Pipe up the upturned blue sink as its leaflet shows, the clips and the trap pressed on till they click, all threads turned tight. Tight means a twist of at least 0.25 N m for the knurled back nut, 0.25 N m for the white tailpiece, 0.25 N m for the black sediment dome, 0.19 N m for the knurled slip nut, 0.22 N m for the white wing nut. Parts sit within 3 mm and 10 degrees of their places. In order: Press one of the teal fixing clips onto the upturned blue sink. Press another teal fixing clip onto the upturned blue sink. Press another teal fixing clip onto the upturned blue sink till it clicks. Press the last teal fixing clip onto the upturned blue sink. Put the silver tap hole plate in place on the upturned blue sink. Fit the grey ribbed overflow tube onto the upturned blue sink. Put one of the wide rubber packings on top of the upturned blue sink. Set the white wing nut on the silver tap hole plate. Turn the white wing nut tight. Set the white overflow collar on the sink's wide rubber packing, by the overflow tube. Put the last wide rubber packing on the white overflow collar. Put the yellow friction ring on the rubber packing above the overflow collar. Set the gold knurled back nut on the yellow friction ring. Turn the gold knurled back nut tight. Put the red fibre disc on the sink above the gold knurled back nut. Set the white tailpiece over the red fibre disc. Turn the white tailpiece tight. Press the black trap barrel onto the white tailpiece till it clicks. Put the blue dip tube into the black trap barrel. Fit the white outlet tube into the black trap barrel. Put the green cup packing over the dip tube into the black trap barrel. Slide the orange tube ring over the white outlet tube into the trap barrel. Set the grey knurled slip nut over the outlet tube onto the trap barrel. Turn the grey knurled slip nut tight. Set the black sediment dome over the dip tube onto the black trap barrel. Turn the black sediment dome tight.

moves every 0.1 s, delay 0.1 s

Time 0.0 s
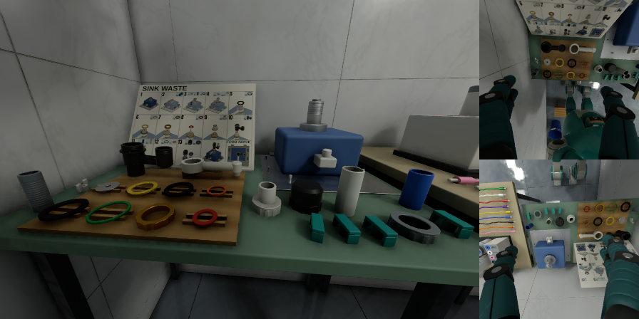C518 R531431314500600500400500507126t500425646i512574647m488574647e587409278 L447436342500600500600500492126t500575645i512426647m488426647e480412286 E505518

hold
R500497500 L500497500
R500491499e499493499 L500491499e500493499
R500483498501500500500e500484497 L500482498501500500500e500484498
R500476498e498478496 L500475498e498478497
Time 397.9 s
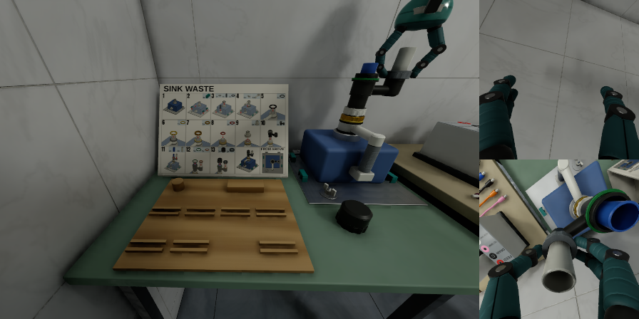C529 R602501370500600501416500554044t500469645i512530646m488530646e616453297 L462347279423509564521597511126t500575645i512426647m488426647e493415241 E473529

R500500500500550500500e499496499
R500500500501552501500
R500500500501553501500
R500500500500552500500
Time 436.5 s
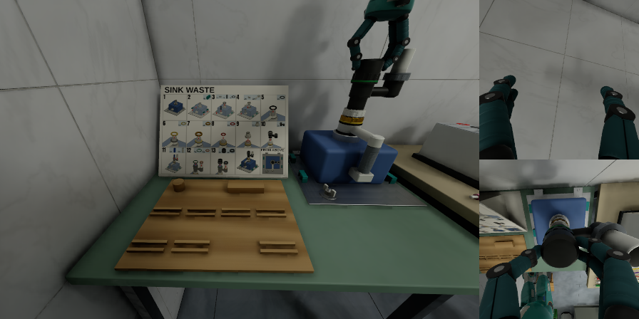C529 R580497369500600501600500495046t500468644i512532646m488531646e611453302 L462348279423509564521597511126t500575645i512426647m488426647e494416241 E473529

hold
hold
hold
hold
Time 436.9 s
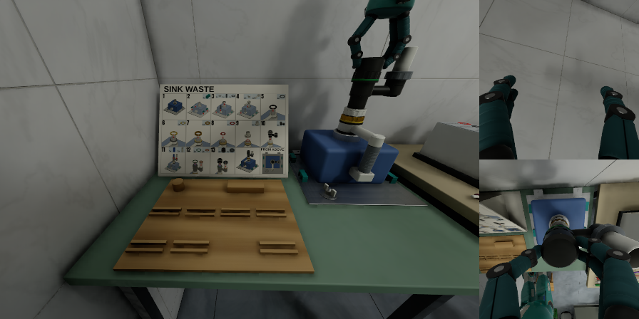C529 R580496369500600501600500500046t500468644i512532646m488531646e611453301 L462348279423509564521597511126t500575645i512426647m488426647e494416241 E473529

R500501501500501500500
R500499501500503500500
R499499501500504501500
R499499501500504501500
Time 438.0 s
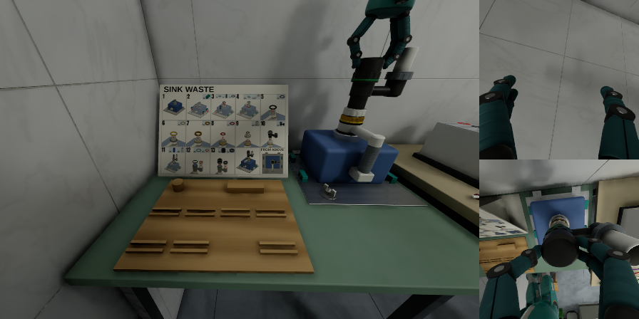C529 R580496369500600501600500494046t500468644i512532646m488532646e611453301 L462348279423509564520597511126t500575645i512426647m488426647e494416241 E473529

R497500499500502501500
R497500499
hold
hold
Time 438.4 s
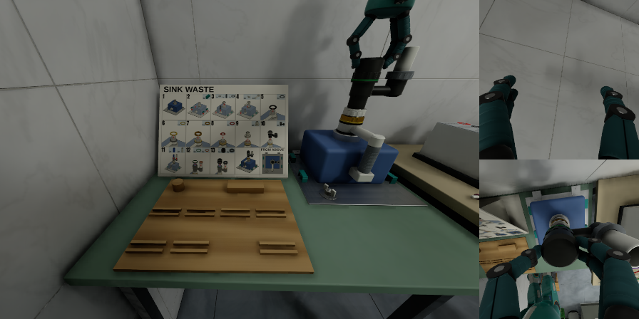C529 R579496368500600501600500492046t500468644i512532646m488532646e611453301 L462348279423509564520597511126t500575645i512426647m488426647e494416241 E473529

L499500500
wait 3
R498500500500499501500
R499500501500498501500t500530489i500475493m500475493
Rt500511498i500491499m500491499
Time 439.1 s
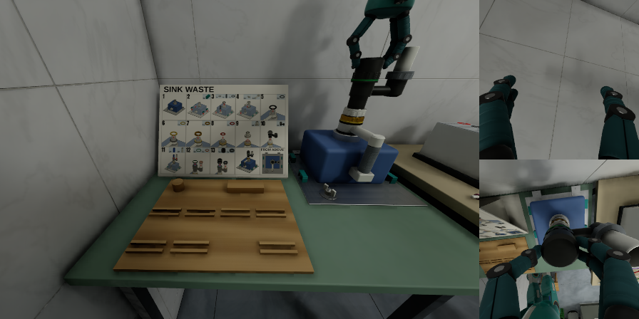C529 R579496368500600501600500494046t500468644i512532646m488532646e611453302 L462348279423509564521597511126t500575645i512426647m488426647e494416241 E473529

Rt500499500i500501500m500501500
R499500500t500498500i500502500m500502500
Rt500497500i500502500m500502500
R500500500500499500500t500496500i500503500m500503500
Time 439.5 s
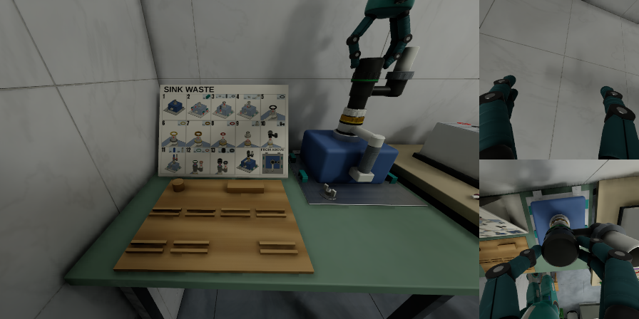C529 R579496369499600501600501494052t500466645i512535647m488535646e611453301 L462348279423509564521597511126t500575645i512426647m488426647e494416241 E473529

Rt500493501i500506500m500506500
Rm500506500
Ri500503500m500504500
Rm500501500
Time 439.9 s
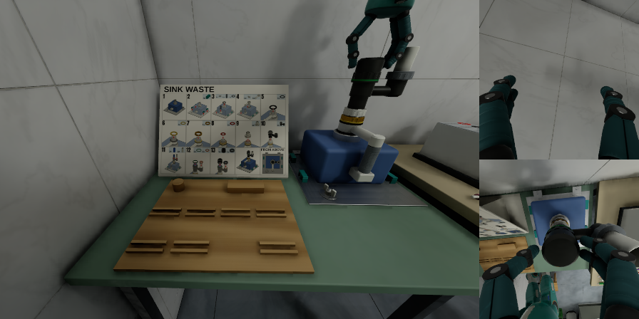C529 R579496369500600501600501495064t500459646i512540647m488541647e611453301 L462348279423509564521597511126t500575645i512426647m488426647e494416241 E473529

R500500500
R500494500
R498487498t500496500i500504500m500504500
R493481492t500489500i500510500m500510500
R486478484
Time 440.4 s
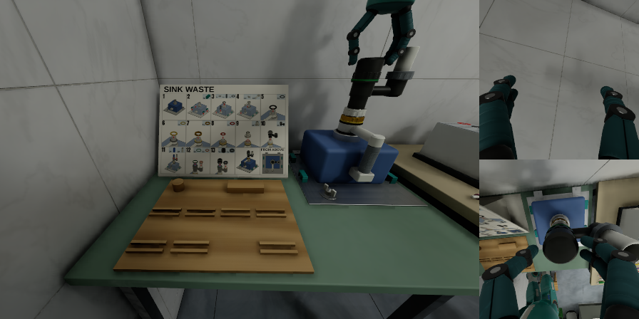C529 R579492368500600501600500494069t500457646i512542647m488542647e610452301 L462348279423509564521597511126t500575645i512426647m488426647e494416241 E473529

R477480472t500494500
R469486462
R466492459
R469496462
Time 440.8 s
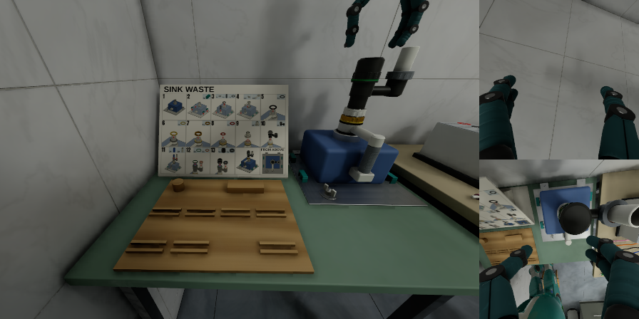C529 R568485355500600502600500495084t500449646i512550647m488550647e613448298 L462348279423509564521597511126t500575645i512426647m488426647e494416241 E473529

R476497472
R485498482
R492500491
hold
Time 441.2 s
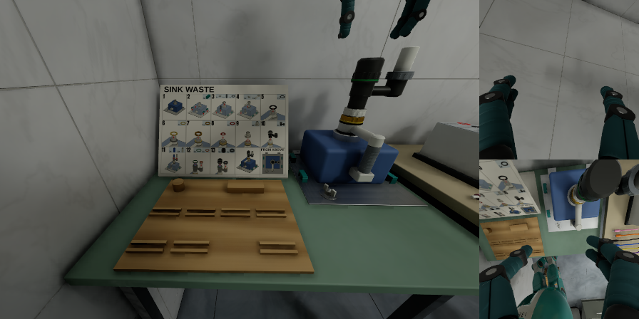C529 R559483344500600501600500495084t500449646i512550647m488550647e614447297 L462348279423509564521597511126t500575645i512426647m488426647e494416241 E473529

hold
hold
hold
hold
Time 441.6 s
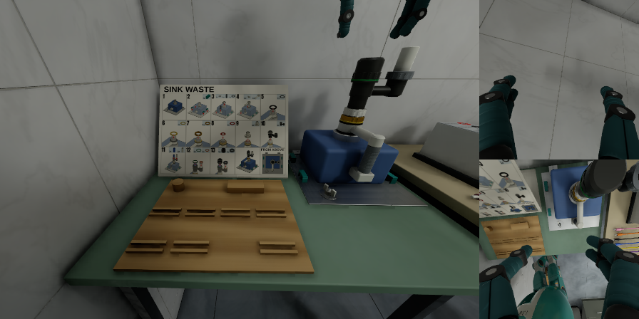C529 R558484343499600501600501495084t500449646i512550647m488550647e614447297 L462348279423509564521597511126t500575645i512426647m488426647e494416241 E473529

hold
hold
hold
hold
